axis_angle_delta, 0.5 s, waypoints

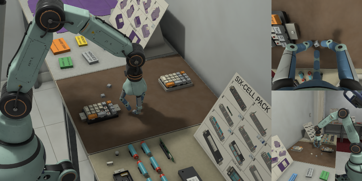R 416 -100 27, 0 -1 -100, 86 -51 0, 28, tips 0 -22 147, 19 11 147, -19 11 147. Base. Camera -119 -1418 1199, 30 74 -61, 93 -37 1

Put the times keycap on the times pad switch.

position: 0.0 0.0 -1.2; rotation: -0.13 -0.65 -0.75 0.2; gripper: 1.7; thumb: 0.0 0.6 0.0; index: -0.5 -0.3 0.0; middle: 0.5 -0.3 0.0
base: 0.0 0.0 0.0
